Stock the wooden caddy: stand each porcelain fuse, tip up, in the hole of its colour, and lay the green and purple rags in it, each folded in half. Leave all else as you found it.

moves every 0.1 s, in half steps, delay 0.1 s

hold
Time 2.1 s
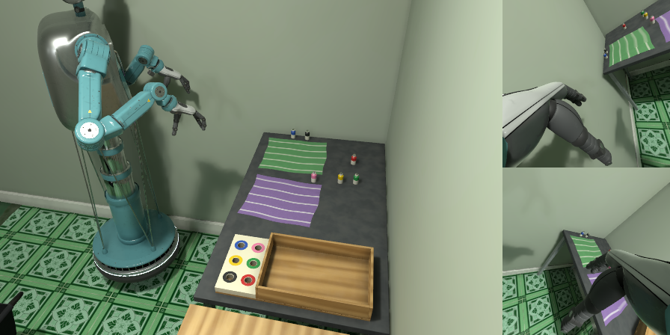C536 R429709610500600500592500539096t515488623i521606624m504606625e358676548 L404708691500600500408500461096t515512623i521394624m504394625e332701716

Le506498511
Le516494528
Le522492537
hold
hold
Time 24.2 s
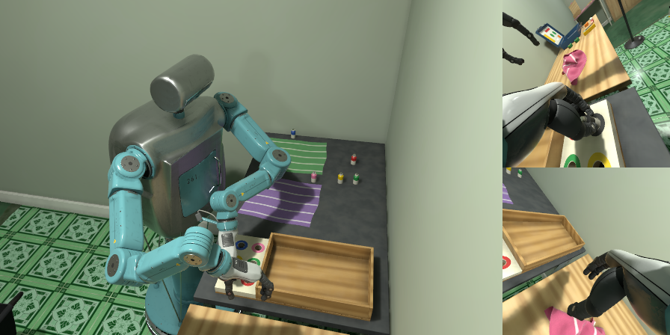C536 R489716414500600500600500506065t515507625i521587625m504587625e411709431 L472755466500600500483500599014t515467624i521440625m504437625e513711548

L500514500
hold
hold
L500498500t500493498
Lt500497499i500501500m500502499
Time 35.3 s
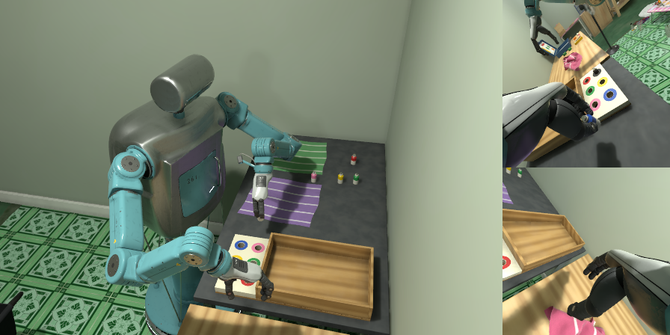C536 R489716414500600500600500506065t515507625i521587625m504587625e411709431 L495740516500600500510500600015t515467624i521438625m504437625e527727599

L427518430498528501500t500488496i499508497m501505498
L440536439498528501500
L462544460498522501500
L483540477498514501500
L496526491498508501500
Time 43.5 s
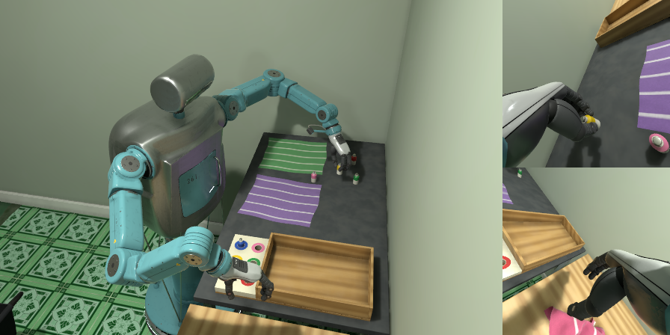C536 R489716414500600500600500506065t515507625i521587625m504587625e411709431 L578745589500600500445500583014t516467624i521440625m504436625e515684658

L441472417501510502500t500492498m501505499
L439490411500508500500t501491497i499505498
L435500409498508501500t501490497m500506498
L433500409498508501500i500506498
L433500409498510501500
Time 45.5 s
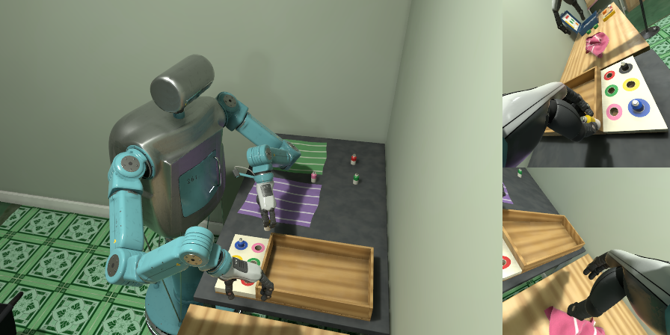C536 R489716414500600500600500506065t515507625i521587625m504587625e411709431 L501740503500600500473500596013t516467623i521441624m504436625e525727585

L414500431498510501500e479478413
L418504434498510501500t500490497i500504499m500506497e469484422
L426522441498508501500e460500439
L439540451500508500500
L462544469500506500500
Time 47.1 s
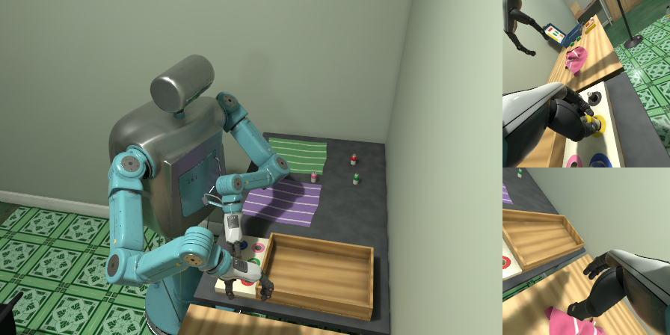C536 R489716414500600500600500506065t515507625i521587625m504587625e411709431 L476752483500600500482500598013t516467623i521440624m503437625e513729563

L500520500
L500516500
L500510500
hold
hold
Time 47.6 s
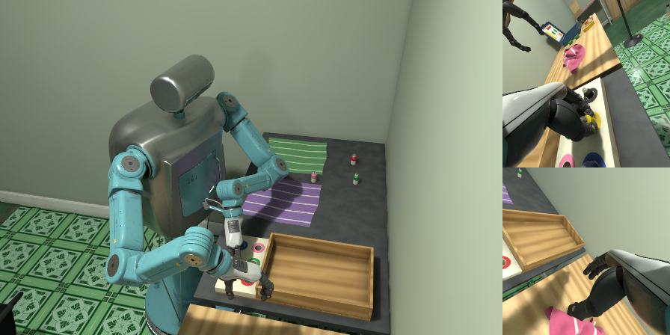C536 R489716414500600500600500506065t515507625i521587625m504587625e411709431 L476757483500600499482500598013t516467623i521440624m503437625e512730564

hold
L500498500t500495499i500502499m501503499
Lt499500500i500501500m500501500
L500496500t500501500i500499500m500499500
L500494500t500501500i500498500m500498500
L500482500t500502500i500497500m500498500
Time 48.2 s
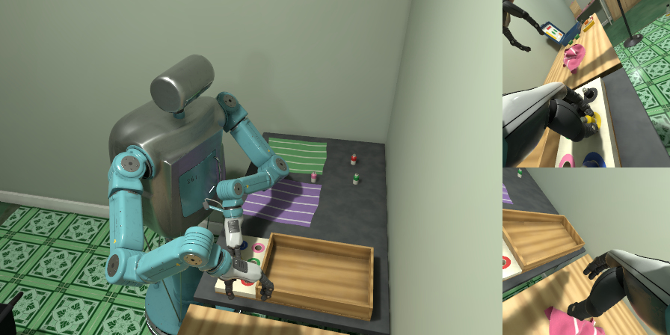C536 R489716414500600500600500506065t515507625i521587625m504587625e411709431 L476757483500600500482500598016t516469624i522440625m503435625e512730564

L501462502t500502500i500497500m500497500
L511436515502498499500t500509500i500490501m500492500
L527422532502494499500t500509501i500490501
L550442554500492500500e543478531
L571472571500490500500t500504500i500496500e559482568
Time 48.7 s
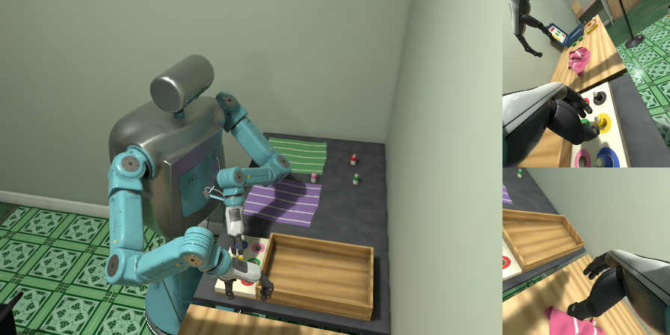C536 R489716414500600500600500506065t515507625i521587625m504587625e411709431 L478745486500600500481500598031t515476624i522431625m504428625e515726563

L584492581500490500500e559486592
L587498582503490501500
L587502582503490501500t500501500
L587502582502490499500
L586502580500490500500
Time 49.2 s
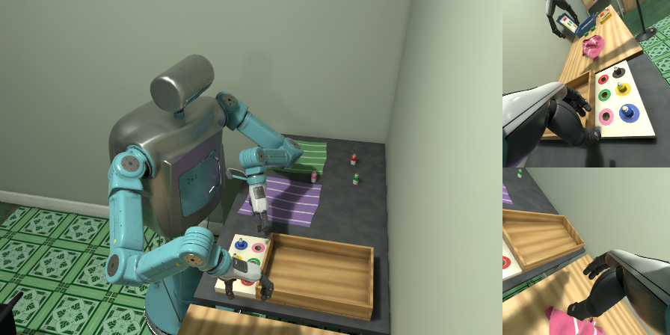C536 R489716414500600500600500506065t515507625i521587625m504587625e411709431 L499741506500600500472500596038t515480624i522427625m504426625e528723586

L584502581500490500500
L583502583502488499500
L581502584502488499500
L580502585500490500500
L575500589500490500500e485444618
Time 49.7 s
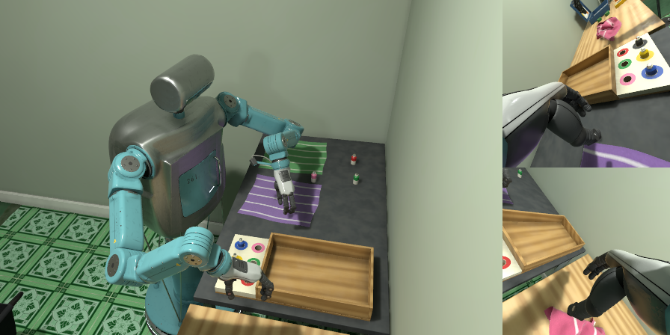C536 R489716414500600500600500506065t515507625i521587625m504587625e411709431 L522741528500600500463500593039t515480624i522427625m504426625e531718617

L570500593502490499500
L566502598502490499500
L558502601500490500500
L549500605500490500500
L536500611500488500500
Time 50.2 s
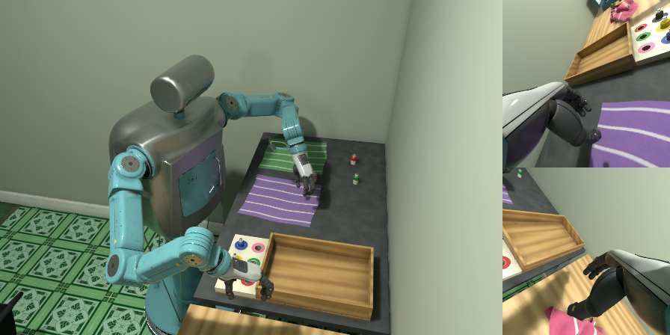C536 R489716414500600500600500506065t515507625i521587625m504587625e411709431 L540742553500600500455500589039t515480624i522427625m504426625e523700647

L526502613500488500500
L519506612501490502500
L518512610501490502500e437386526
L525526600500490500500e453422512
L528536588500490500500e473454503
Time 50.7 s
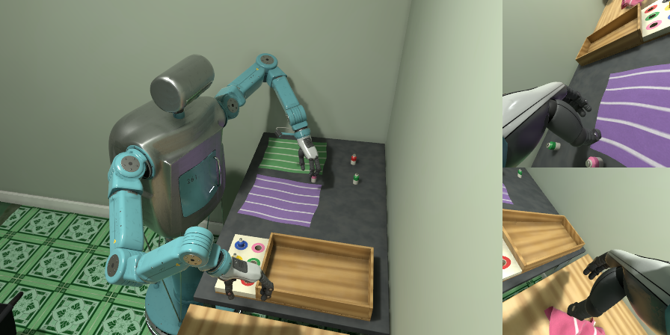C536 R489716414500600500600500506065t515507625i521587625m504587625e411709431 L547743582499600500446500584039t515480624i522427625m504426625e507666663

L527536565500492500500
L520528539
L511516519502498499500
hold
hold
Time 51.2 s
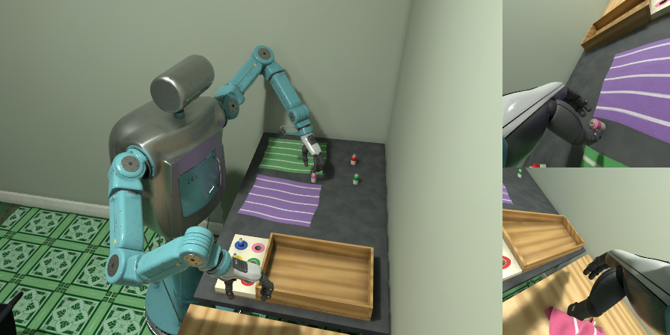C536 R489716414500600500600500506065t515507625i521587625m504587625e411709431 L552751597500600500442500581039t515480624i522427625m504426625e504660663

hold
hold
L505506496
L509514491t500497500i499503500m501503500
L508530494t500495500i499505500m501505500
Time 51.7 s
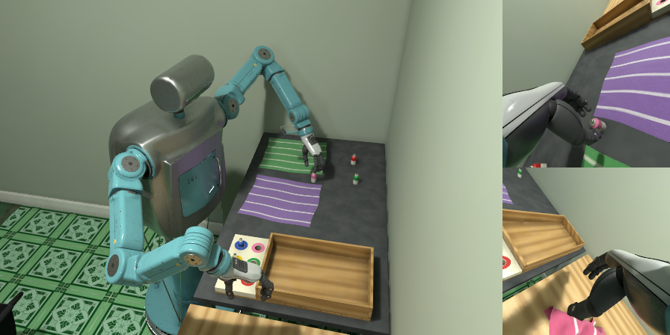C536 R489716414500600500600500506065t515507625i521587625m504587625e411709431 L553751596500600500442500581039t515480624i522427625m504426625e504661663

L504544498m500505500
L500540500t500496500i500505500m500505500
L500526500t500496500i500505500m500505500
L500512500
Lt500499500i500501500m500501500
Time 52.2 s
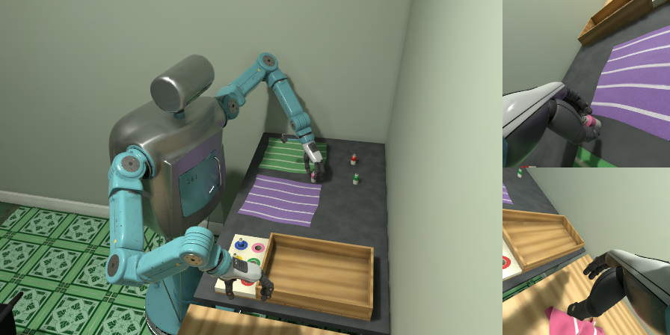C536 R489716414500600500600500506065t515507625i521587625m504587625e411709431 L554759596500600500442500581026t515474624i521434625m504433625e507668663

Lt500495499i500504499m500502499
Lt500496500i500503500m500503500
Li500504500m500505500
Lt500500501i500503500m500499500
Lt500502500i500504500m500499500
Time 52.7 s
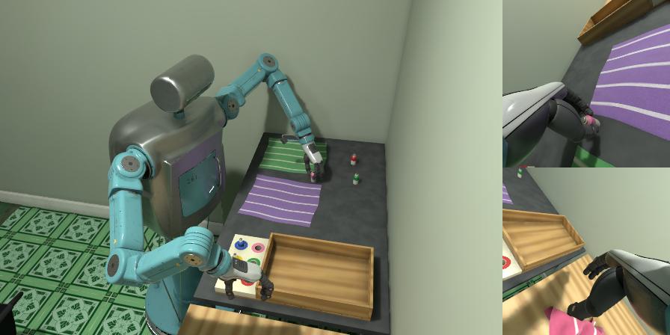C536 R489716414500600500600500506065t515507625i521587625m504587625e411709431 L554760595500600500442500581017t516470624i521438625m504437626e508668663

Li500504500
Lt500497499i501500500m500501500
Lt500493499i500501499m500502499
Lt500490498i500502499m500503499
hold
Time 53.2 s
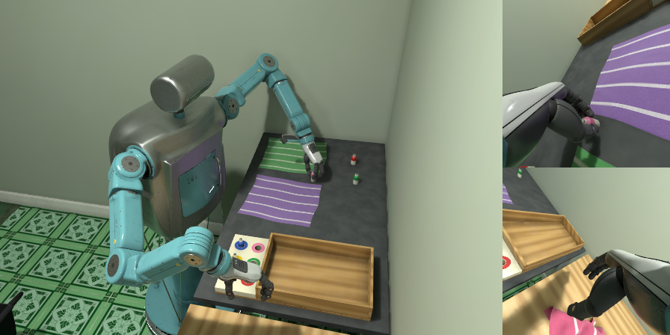C536 R489716414500600500600500506065t515507625i521587625m504587625e411709431 L554760596500600500442500581015t516469624i521441625m504436625e508668663

L500498500i500503499m500504499
L500494500m500505498
L499480498t500494498i500503499m500506498
L498464496500502500500
L494436487500508500500
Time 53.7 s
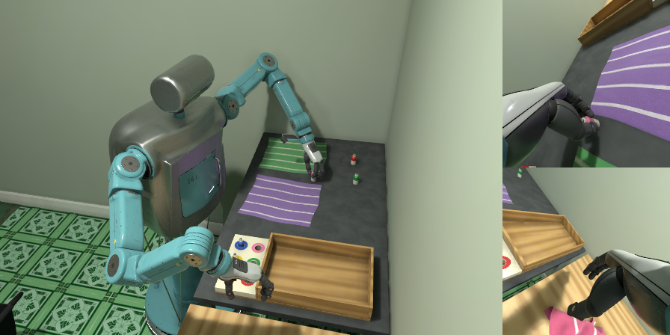C536 R489716414500600500600500506065t515507625i521587625m504587625e411709431 L554758595500600500442500581012t516466624i521443624m504436625e507667663

L489416474500516500500
L480424445500520500500
L473446420498522501500t499492498i499503499
L469474402499522503500
L469492396501520502500m501506498
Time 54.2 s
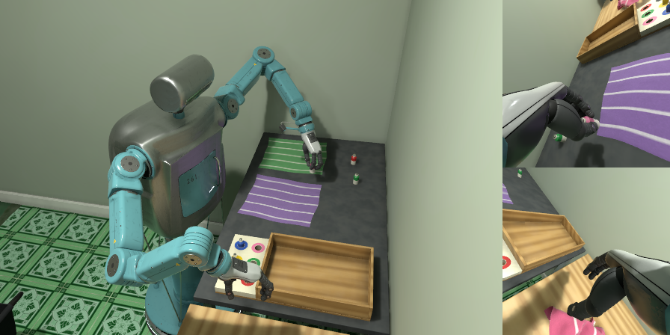C536 R489716414500600500600500506065t515507625i521587625m504587625e411709431 L550741585500600500453500588011t516466623i521444624m504437625e506662662

L464500395500518500500t500494499i500502500
L461498397497518499500e554652450
L453498400497518499500e549640432
L447500401499518498500t499492498e547620413
L442502403500518500500e544598402
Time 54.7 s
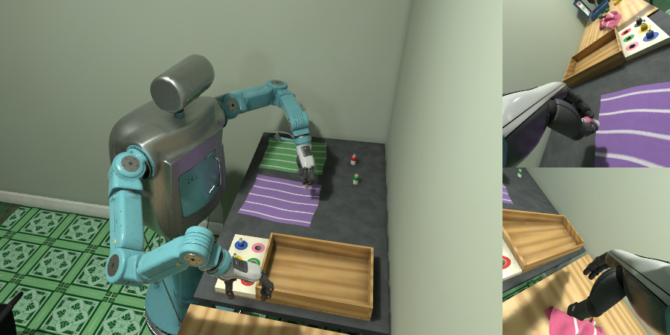C536 R489716414500600500600500506065t515507625i521587625m504587625e411709431 L540740558500600499470500595011t516467624i521444625m504437626e520696652

L438500405500520500500
L435500409500520500500
L434500411500520500500
L432500412500518500500
L430500413500518500500
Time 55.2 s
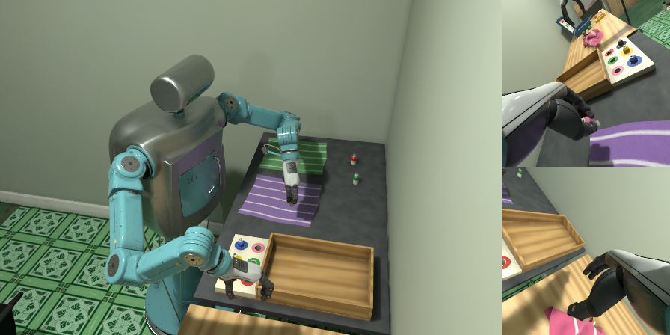C536 R489716414500600500600500506065t515507625i521587625m504587625e411709431 L523740533500600500486500599011t515466624i521444625m504436626e529717624

L430498413500518500500
L430500413498520501500t500491498i500503499m500507498
L430502413498520501500t500491497m500507497
L432506416498518501500t500490497i500504498m500508497
L441522428500518500500t500489496
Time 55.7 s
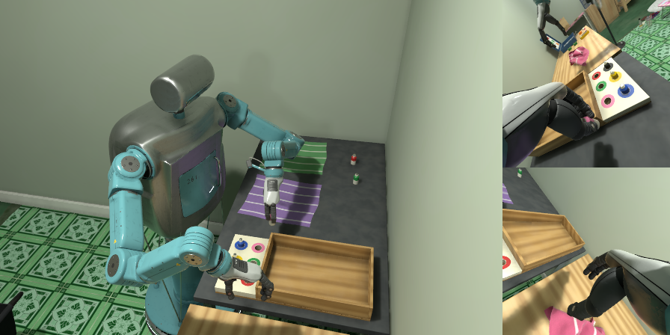C536 R489716414500600500600500506065t515507625i521587625m504587625e411709431 L505740510500600500504500600011t516466624i521444625m504436626e530723595

L454540442500518500500
L472544462497514499500m501509496
L485538481497508499500
L495522494498504501500
hold
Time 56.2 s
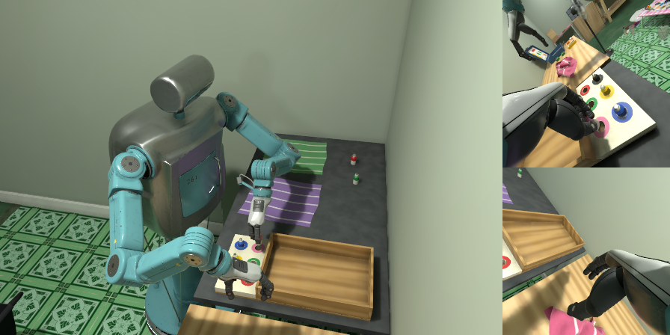C536 R489716414500600500600500506065t515507625i521587625m504587625e411709431 L494749497500600500517500599009t516466624i521445624m504437626e525727582

hold
hold
L501508502
L502514504
L501516502
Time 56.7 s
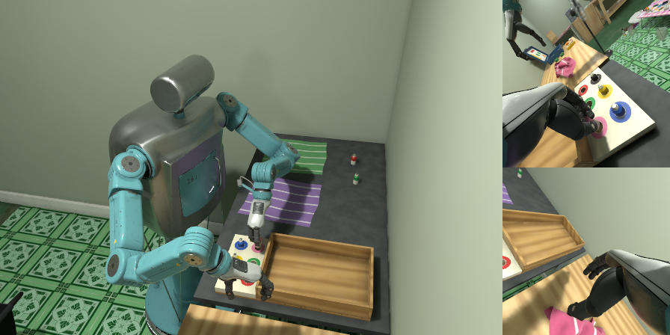C536 R489716414500600500600500506065t515507625i521587625m504587625e411709431 L494751497500600500518500598009t516466624i521446624m504437626e524728583

L502514499
L502518499
L500522500
L498522501
L498518501
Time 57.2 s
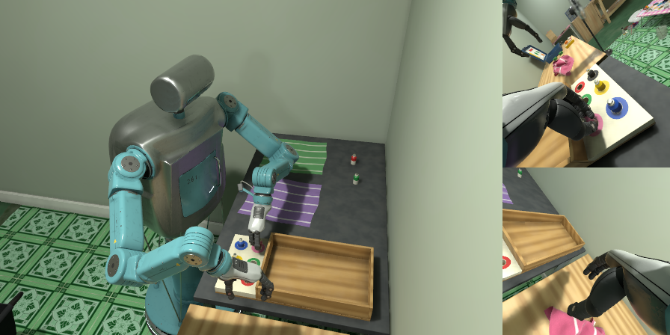C536 R489716414500600500600500506065t515507625i521587625m504587625e411709431 L494755497500600500518500598009t516466624i521446624m504437626e523730585

L500510500
hold
hold
Lt499492498i499502500m500507498
L500498500t500497499i500501500m500503499
Lt500501500i500499500m500499500
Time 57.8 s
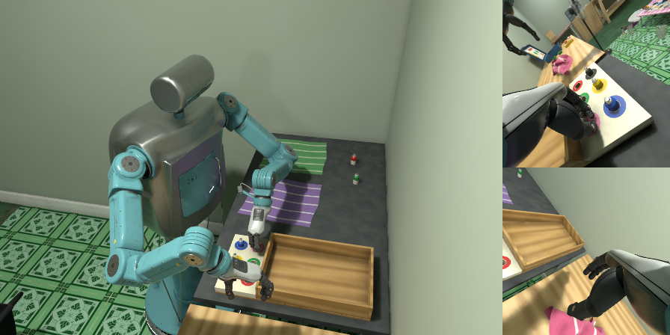C536 R489716414500600500600500506065t515507625i521587625m504587625e411709431 L494757497500600500518500598010t516466624i521445624m504436626e523731585

L503494501t500501500
L503480501t500502500i500498500m500498500
L503462503t500502500i500498500m500498500
L512438512500494500500t500506500i500492500m500495499
L529424526500486500500t500511500i500485501m500491499
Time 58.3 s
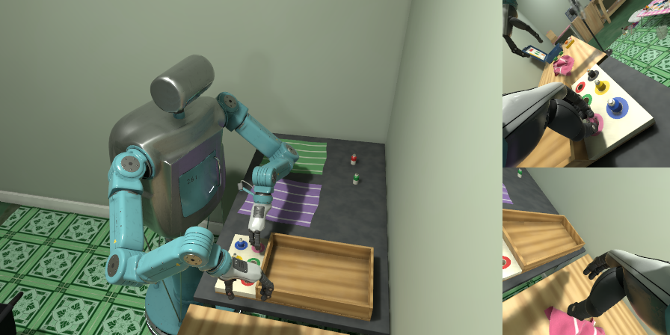C536 R489716414500600500600500506065t515507625i521587625m504587625e411709431 L495753497500600500518500598015t516468624i521443624m504434626e524729584

L554440548502480499500m500494499
L573470566502478499500t499507500i500491501
L583492577501478502500
L585500578501478502500
L585500578500478500500
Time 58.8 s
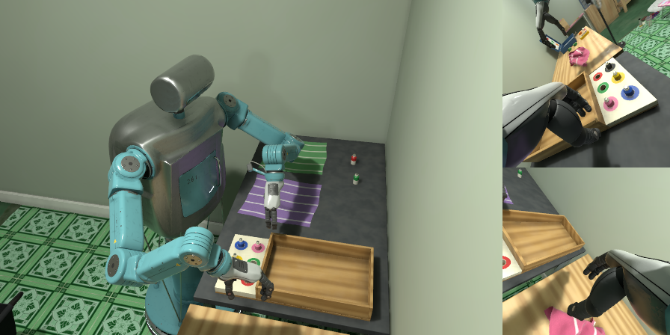C536 R489716414500600500600500506065t515507625i521587625m504587625e411709431 L510741510500600500501500600037t515479624i521427625m504426625e530723597

L584500576500478500500
L587502577502478499500
L587502577502478499500
L587502577500478500500
L585500578500478500500
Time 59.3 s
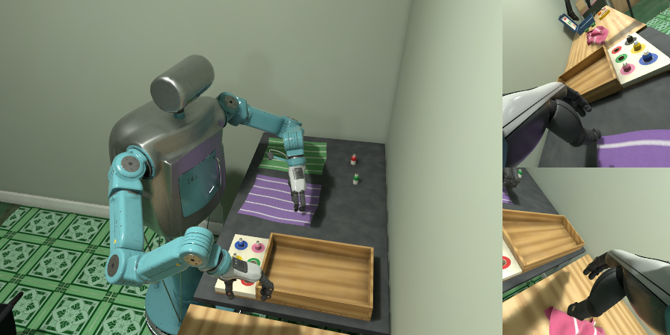C536 R489716414500600500600500506065t515507625i521587625m504587625e411709431 L532741531500600500481500598038t515480624i521427626m504426625e530717623

L585500578502478499500
L584502576502478499500e483454565
L587502577500478500500
L587500577500478500500
L585502578500478500500
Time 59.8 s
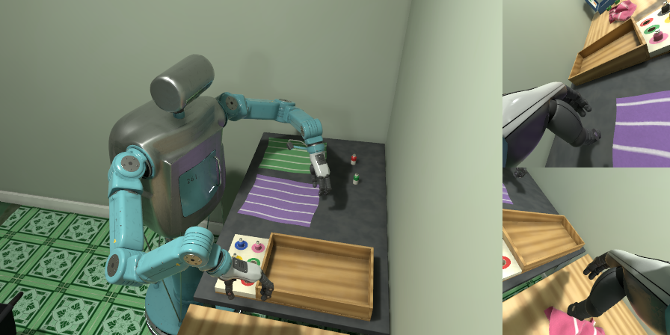C536 R489716414500600500600500506065t515507625i521587625m504587625e411709431 L555741551500600500461500592038t515480624i521427626m504426625e525706641

L587502577502478499500
L587500577502478499500
L584502576500478500500
L582508575500478500500
L581514573501478497500
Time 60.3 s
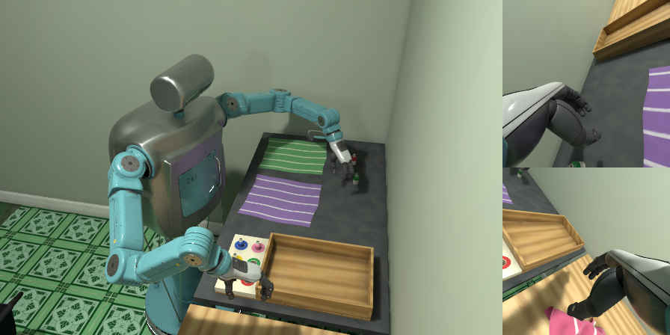C536 R489716414500600500600500506065t515507625i521587625m504587625e411709431 L578742571499600500444500583038t515480624i521427626m504426625e522699649

L576526567501478497500
L568536559500480500500
L551536545500486500500
L533528529502490499500
L515514513
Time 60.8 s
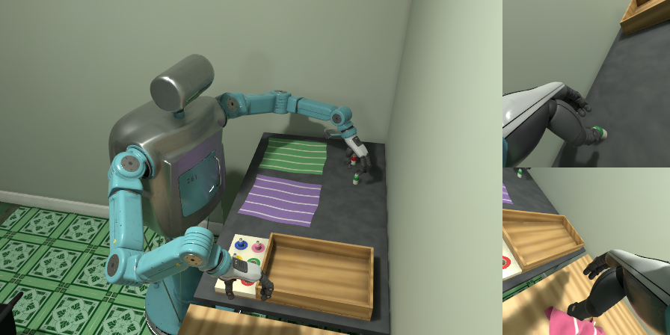C536 R489716414500600500600500506065t515507625i521587625m504587625e411709431 L596749588499600499430500572038t515480624i521427626m504426625e522701647

L504504505
L500500500
hold
hold
L494506501
L488514503t500497500i500503500m500502500
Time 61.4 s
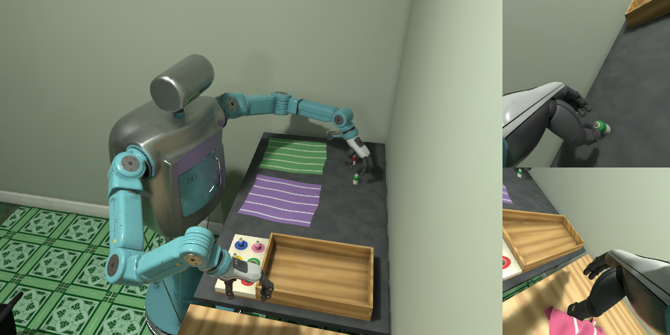C536 R489716414500600500600500506065t515507625i521587625m504587625e411709431 L598751590500600500429500570038t515480624i521427626m504426625e523702647

L490530502t500495500i500505500m500504500
L496542502i500506500m500504500
L498540501t500496500i500506500m500504500
L500526500t500497500m500504500
L500514500t500497500m500504500
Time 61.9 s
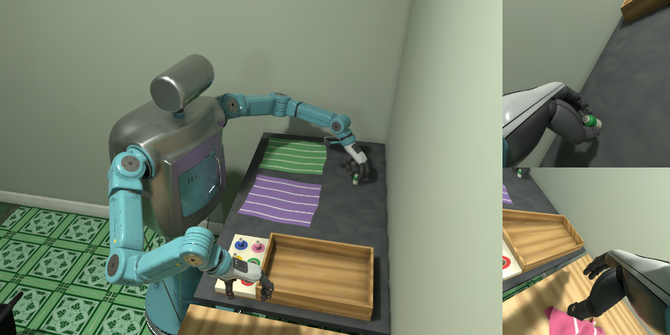C536 R489716414500600500600500506065t515507625i521587625m504587625e411709431 L597759590500600500429500570027t515474624i521434626m504431625e521704648

L500506500t500501500i500502499m501500500
Lt500496499i500504499m500501500
Lt500497500i500502500m500504500
Li500503500
Lt500498501i500503501m500505500
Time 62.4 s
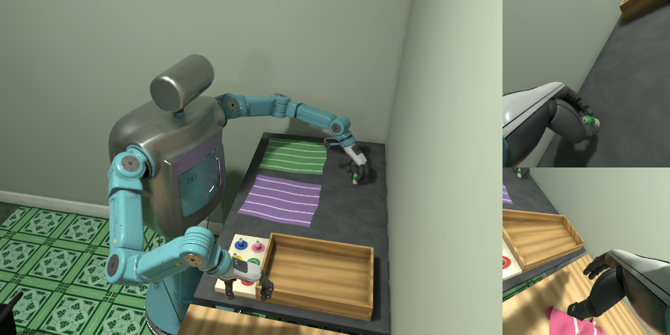C536 R489716414500600500600500506065t515507625i521587625m504587625e411709431 L597760590500600500429500570019t515471624i521438625m504435625e521705647

Lt500497500i500504500m500499500
Lt500501500i500505500m500499500
Li500506500
Lt500495499i499503499m500503499
Lt501490498i499504498m500504499
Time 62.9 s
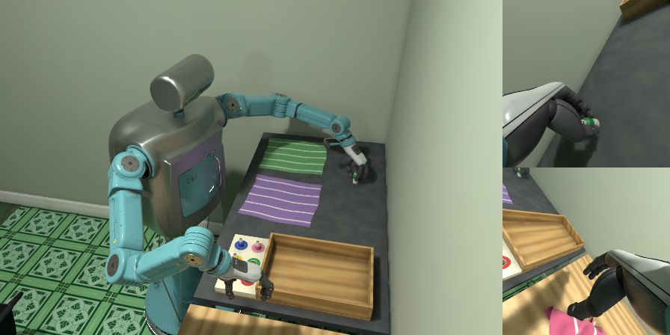C536 R489716414500600500600500506065t515507625i521587625m504587625e411709431 L597760590500600500429500570016t515471624i521444626m504436625e521705647

hold
Lm500504499
Li500502499m501505498
L500498500t499495499m501506498
L500492500
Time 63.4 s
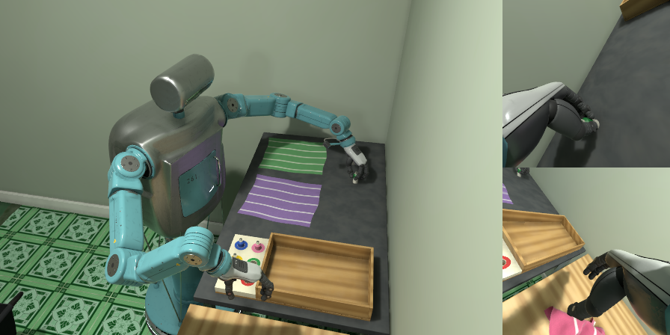C536 R489716414500600500600500506065t515507625i521587625m504587625e411709431 L597760590500600500429500570009t516466624i521446624m504437625e521705647

L499480498
L497462497500502500500t499494498m500506498
L491436489500508500500i500501500
L480416480500514500500
L460422459500518500500
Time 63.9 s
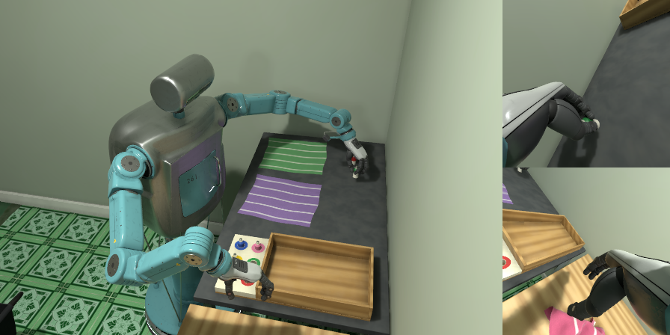C536 R489716414500600500600500506065t515507625i521587625m504587625e411709431 L595749589500600500431500573009t516466624i521447624m504437626e522702648

L442446438500522500500
L429474424498522501500
L425490420498518501500t499493498i500502500m500507498
L422500419500518500500t499491497i500502499m500507497e508512488
L422500419500518500500t499490497i500503499m500508497e513518479
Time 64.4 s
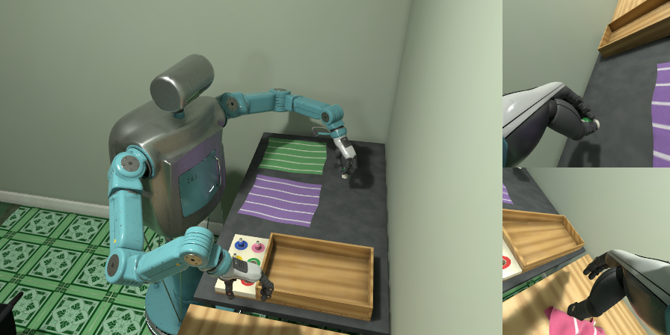C536 R489716414500600500600500506065t515507625i521587625m504587625e411709431 L579740571500600500445500584008t516466624i521448624m504437626e522699649

L422500419499518503500i500502499e514526472
L422500419499518503500m501508497
L422500419500518500500m501509496
L424500418500518500500
L424500418498520501500
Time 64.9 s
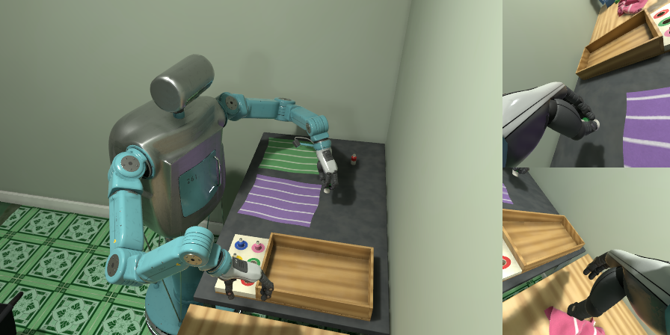C536 R489716414500600500600500506065t515507625i521587625m504587625e411709431 L558740550500600500460500591006t516465623i521449623m504437626e526706640

L422500419498520501500
L423500421500518500500t498494499i500498501m501508497
L423500421500518500500
L422500419500518500500t498494498i500498501
L422500419498518501500
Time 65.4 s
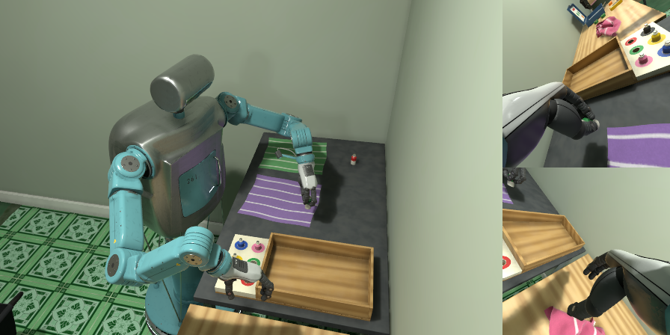C536 R489716414500600500600500506065t515507625i521587625m504587625e411709431 L537740529500600500476500597008t516465624i521448624m504437626e531716622

L422500419498518501500t498497499m500505498
L423500421500518500500
L424498418500518500500
L424500418500518500500
L422500419498518501500
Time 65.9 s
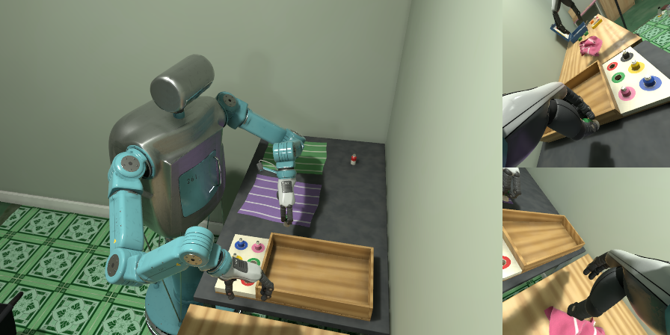C536 R489716414500600500600500506065t515507625i521587625m504587625e411709431 L517740507500600500492500600009t515467624i521447624m504437626e531721598

L423500421498518501500t499494499i500501500m501506498
L423500421500518500500t499493498i500502499
L426504422500518500500t500492497m500507497
L434522431498518501500t500491497i500503499m500508497
L447540445498518501500t500490497
